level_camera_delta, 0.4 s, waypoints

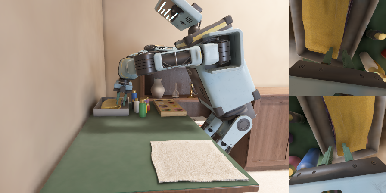R -166 279 1290, -18 98 -2, -98 -18 -8, 31. L -151 277 1116, -17 98 -2, 98 17 9, 30. Base. Camera 338, 0 21 98, 100 0 0

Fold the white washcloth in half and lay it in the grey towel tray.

R504474498500500500500 L504474499500500500500 B500500500
